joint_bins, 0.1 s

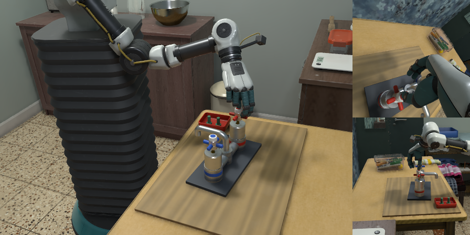R joints 28 0 78 -34 -91 64, 533 -328 174, 0 0 -100, 35 -94 0, 38, tips 15 20 124, 23 74 125, 7 73 125, -10 40 66, -21 39 59. Torso joints 410. Base. Camera 512 -1253 682, -16 85 -50, 99 15 -7

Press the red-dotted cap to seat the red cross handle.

127 128 127 128 130 129 100 128 128 128 128 128 128 128 128 128 128 128 128 128 128 128 128 128 128 128
